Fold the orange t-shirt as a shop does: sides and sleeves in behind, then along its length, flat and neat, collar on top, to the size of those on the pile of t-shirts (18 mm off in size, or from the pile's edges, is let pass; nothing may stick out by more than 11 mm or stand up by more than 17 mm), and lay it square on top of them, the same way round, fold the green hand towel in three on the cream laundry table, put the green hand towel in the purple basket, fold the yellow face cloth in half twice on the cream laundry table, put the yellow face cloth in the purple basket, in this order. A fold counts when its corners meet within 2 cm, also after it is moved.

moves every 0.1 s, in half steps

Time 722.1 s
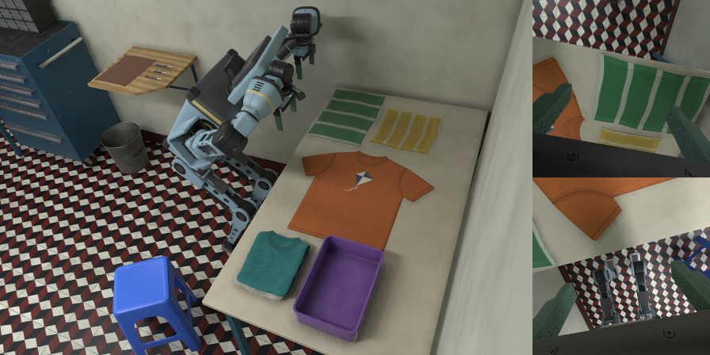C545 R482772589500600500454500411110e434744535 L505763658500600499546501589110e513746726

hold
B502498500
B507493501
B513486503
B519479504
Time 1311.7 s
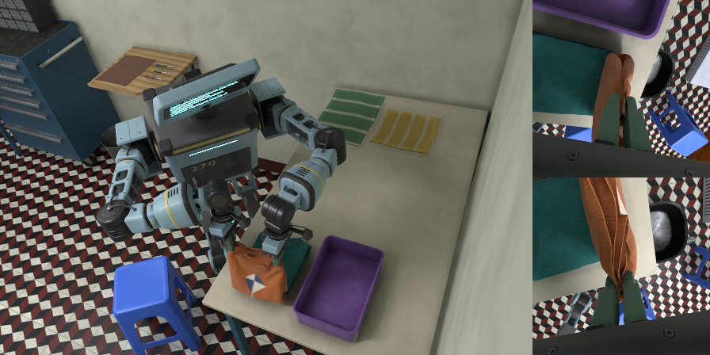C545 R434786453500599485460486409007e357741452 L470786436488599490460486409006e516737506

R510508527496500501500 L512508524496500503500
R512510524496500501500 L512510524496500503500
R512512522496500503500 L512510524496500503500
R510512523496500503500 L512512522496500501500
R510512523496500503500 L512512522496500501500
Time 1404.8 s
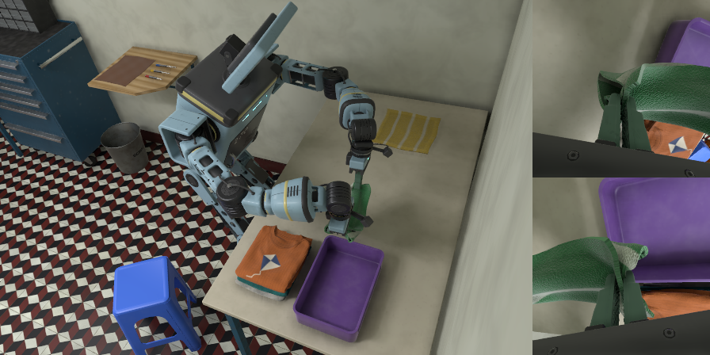C545 R522790462509597522464524410007e442745467 L540789506492597478464476410005e530740594

L500500502 B516463490
B516464490
B515466490
B515467491
B514470492
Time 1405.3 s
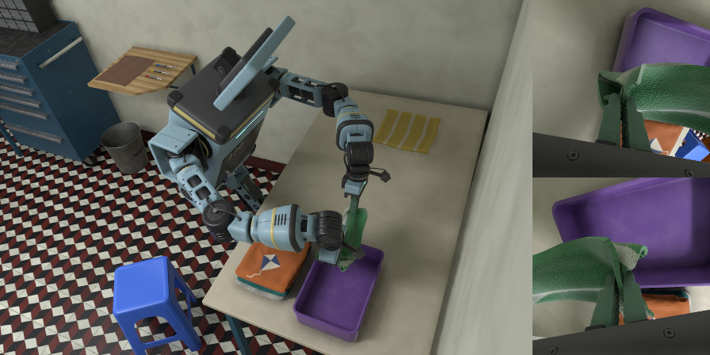C545 R513790437510597522461524411007e433745445 L533789481491597478461476411005e527740569

B512473492
B510476493
R498498502500500500500 B509479494
B508483495
B506487496
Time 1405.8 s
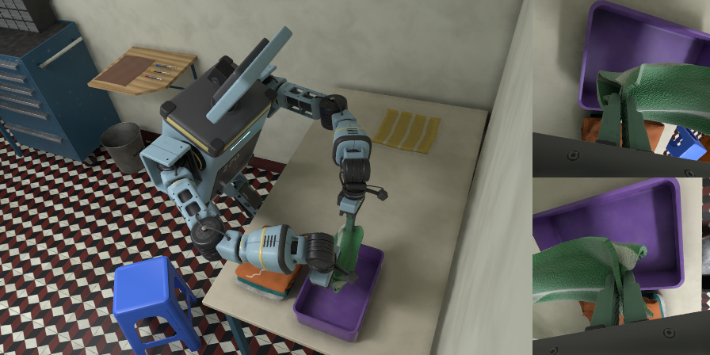C545 R507789421511597522458524412007e427745431 L528789464490597478458476412005e524740552

B504491498
hold
R500498502
hold
hold
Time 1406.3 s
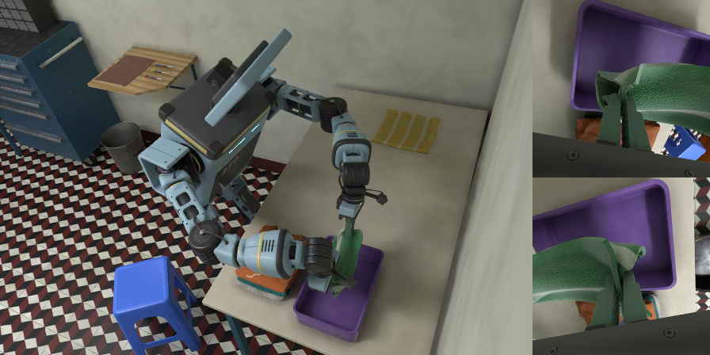C545 R506789418510597522458524412007e427745429 L527789462490597478458476412005e523740549

hold
hold
hold
hold
R500508500 L500506500
R500516498 L500516498
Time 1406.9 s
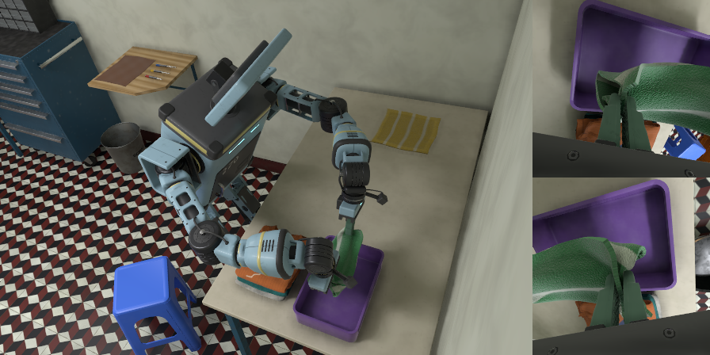C545 R506790418511597522458524412007e427745429 L527789461490597478458476412005e523740549

R498524498 L500526498
R498530498 L500532498
R498538498498500500500 L498538500
R499542496 L500540500
R499542496 L500542500502500500500
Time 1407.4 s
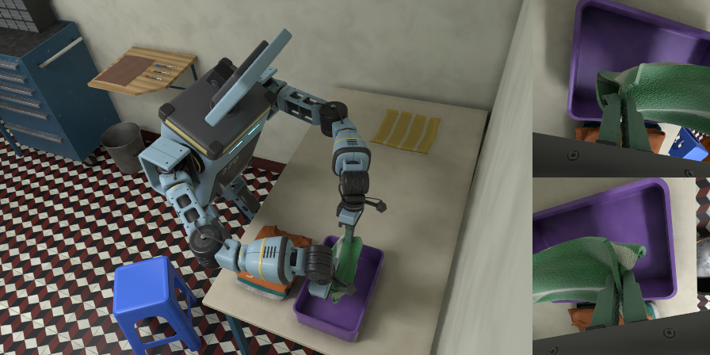C545 R506799418510597521458524412007e426749428 L527799461490597478458476412005e523745549

R500542498498502502500 L500542498
R498542498 L500540498
R500542498 L500542500
R500540498 L500542500502502498500
R500542500498500500500 L500542500
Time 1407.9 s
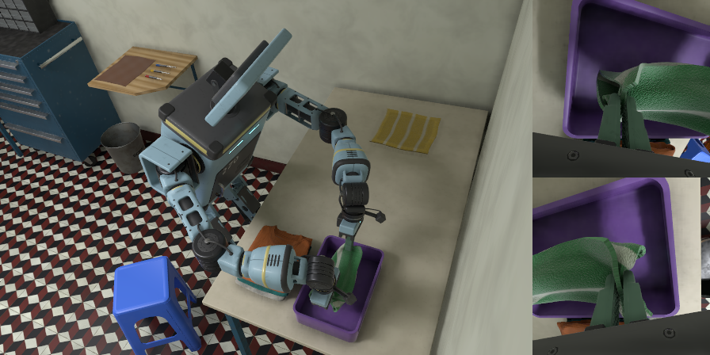C545 R506811417510597521458523412007e426755429 L527810461490597480458478412005e522751548

R500542500 L500540500
R500542500498500500500 L500542500502500500500
R500538500 L500538500
R500534500498500500500 L500534500
R500526498 L500526502
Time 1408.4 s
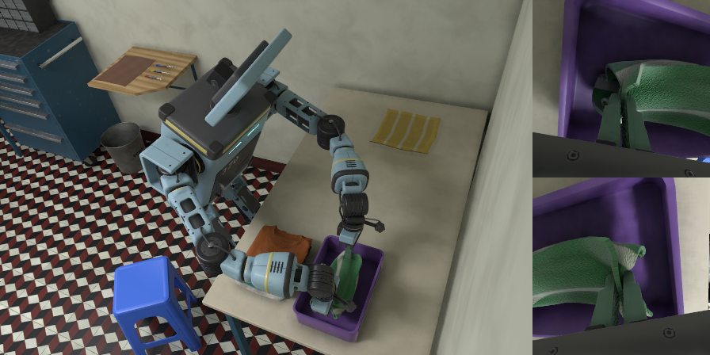C545 R506821417509598519458521412007e427760430 L527821460491598481458479412005e520757546

R500518498 L500518502
R500510500 L500510502
hold
hold
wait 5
R500512498498502502500 L502510502502500500500
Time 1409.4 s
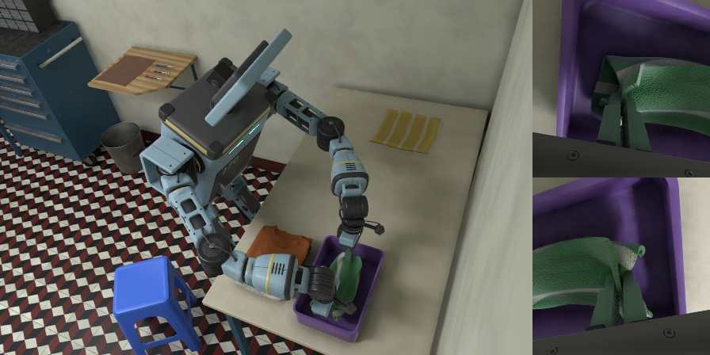C545 R506824417510598519458521412007e427761430 L527823461491598481457479412005e520758546

R499522496 L502522502504500497500
R500526498496500503500 L500526502
R497522496 L500522502
R498522498 L503522504502500500500
R499520496498500500500 L501520504504500499500
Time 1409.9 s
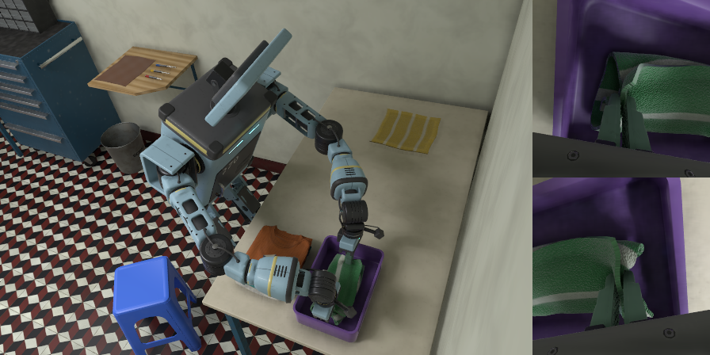C545 R505830417508598517457519412007e428763431 L527829461491598482457480412005e518761545

hold
hold
L503500504
R498500498
hold
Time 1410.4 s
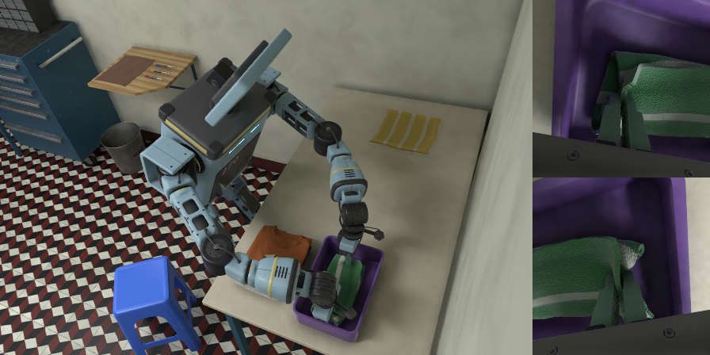C545 R506832417508598517458519411007e428764431 L527831461492598483458481411005e517762545

hold
hold
R500504498496502503500 L500506500
R500510500 L500512498504502497500
R500512500496500503500 L498514498
R500512500496500503507 L498510500506500497510
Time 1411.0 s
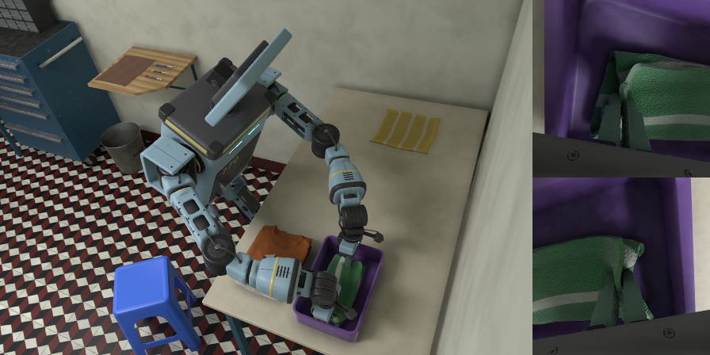C545 R506834417507599515457517411007e429765432 L527833461493599485457483411005e515763543

R500508500494500501500 L500508502506500497500
R500504498494500501508 L501504504506500497511
R497500492494500503500 L503502506506500497500
R496500490493500505500 L505500507508500497500
R496500490491500506500 L506498511507500495500
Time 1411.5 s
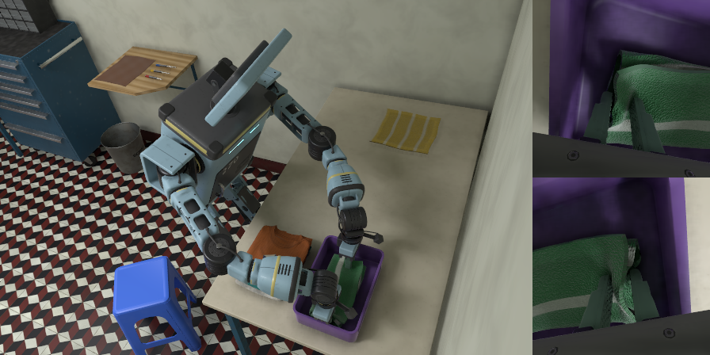C545 R505835416504599509456510411022e429764432 L527834462495599491457490410022e512763540

R494498489490500504497 L506496511507500495497
R494494491492500503508 L506496511510500496500
R494492491492500503500 L503492508508500497500
R497482494 L501480506
R497468496498500502497 L503468504502500500500
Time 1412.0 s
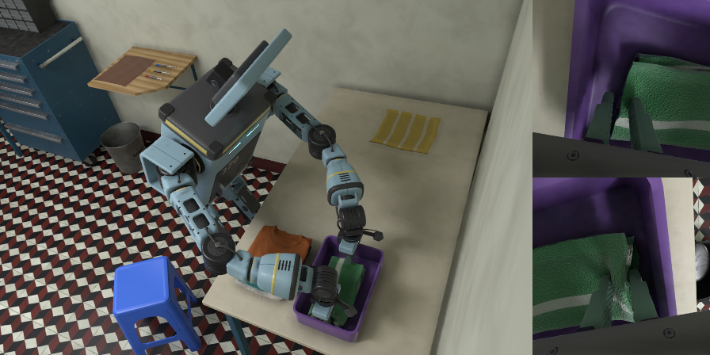C545 R504831413502600503456503410020e429762432 L529830465499600496456496410019e512761540

R500456500502500500500 L500458502500500500500
R500452502504500497496 L498452498498500502495
R501450506504500497500 L497448496496500503500
R503452508504500499500 L497454494496500503500
R503470504 L499472496
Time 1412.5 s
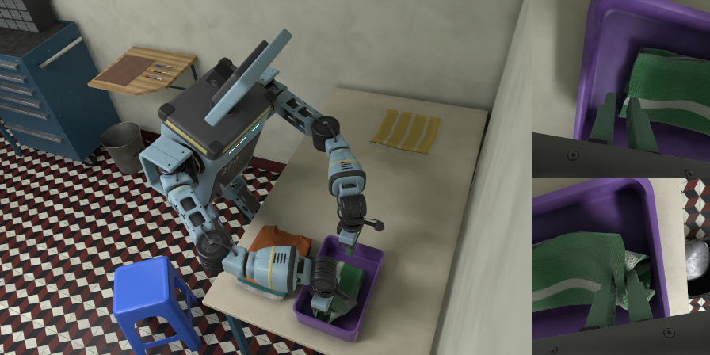C545 R504819414503600506456506410014e427757430 L528818464497600494457493410014e516754542

R502490502502500500500
hold
hold
L500498500
hold
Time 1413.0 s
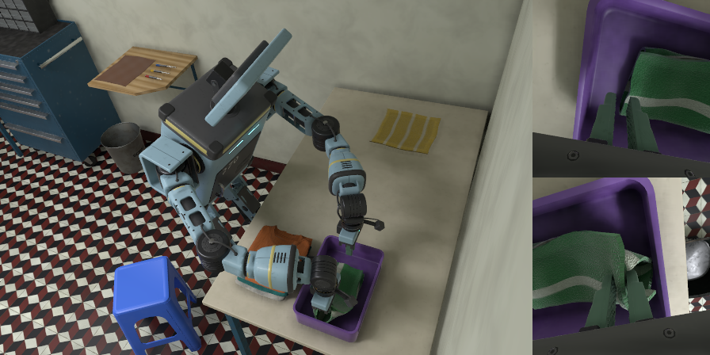C545 R504818414503600506456507410014e428756430 L528817464497600494457493410014e516754542

hold
hold
L491516485494500503495
L485532470488500504486
R498502500 L480542465487500506500
R498504500 L483546468487500506500
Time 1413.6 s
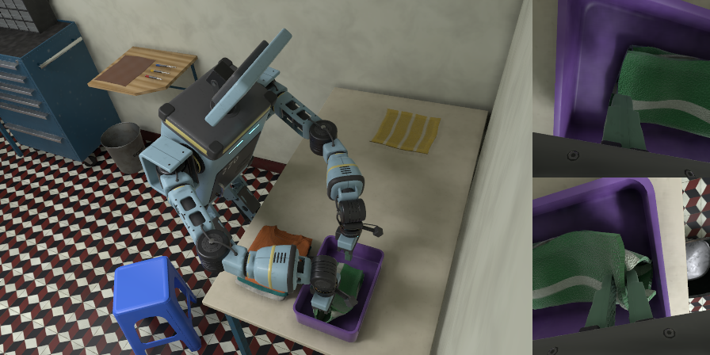C545 R504818414503600506456507410014e427756430 L526823459494599488457486411000e512758540

R500506500 L489546480490500504500
R500506500 L496540490494500503500
R500508500 L499534496
R500510500 L500526498
R502512500 L500516500
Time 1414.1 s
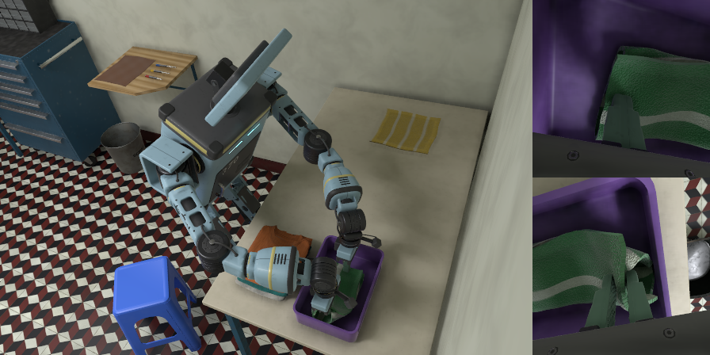C545 R504821414503600506456507410014e428757430 L524833456491598483457481412000e507764537

R502516502 L503510504
R503522504 L506506509502500498500
R503526506 L509504515504500497500
R503526506 L509502517504500497500
R503526506 L509502517504500497500
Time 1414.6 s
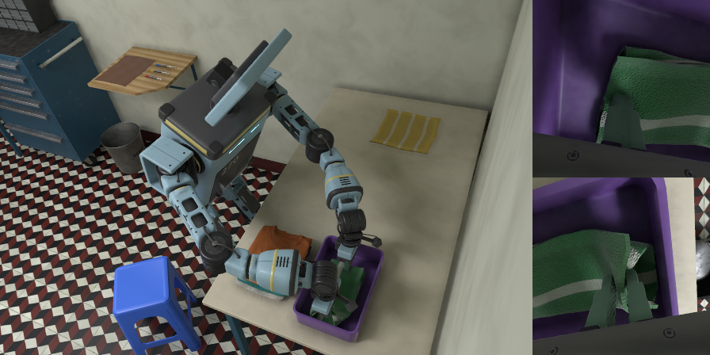C545 R505826415503600506456507410014e429760431 L525835458493599484457483411000e510764539

R503526506 L511502518506500497500
R503526506 L509500517506500499500
R503524504 L509500515506500497500
R502520502500500500514 L509502515508500497500
R500512500498500500500
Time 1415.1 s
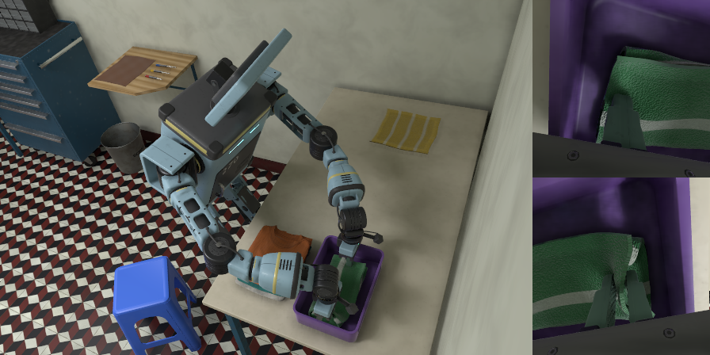C545 R505833417503600506456507410015e430763432 L528835463495599490457489411000e512763541

R499506496496500501527
R497500494494500503500
R497500494492500503503
R499500496492500503500
R500500498494500503500
